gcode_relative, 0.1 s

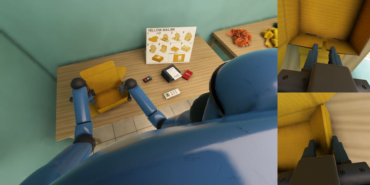R 548 -106 56, 47 16 -87, 5 -99 -15, 41. L 536 131 80, 1 0 -100, -100 -4 -1, 29. Base. Camera 86 -28 831, 43 -20 -88, -42 -91 0

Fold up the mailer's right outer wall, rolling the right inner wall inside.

T1 G91 G1 X1.0 Y0.7 Z-4.5 A-1.9 B-0.7 C-0.5 S41.0
T2 G91 G1 X0.0 Y0.0 Z0.0 A0.0 B0.0 C0.0 S29.4
